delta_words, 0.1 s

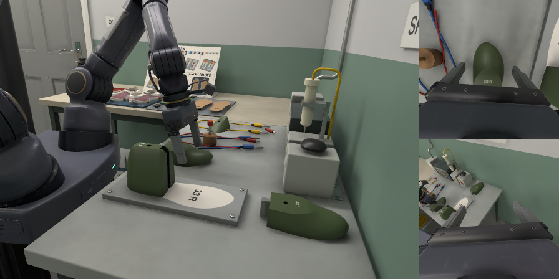R -146 -25 162, 79 54 29, 33 3 -94, 110. L -41 270 651, 25 97 -7, -28 0 -96, 108. Camera 301, 1 34 94, 100 -3 0

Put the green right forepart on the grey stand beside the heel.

R right 0 L right 1 down 9 near 1 tipaway 0 close 40
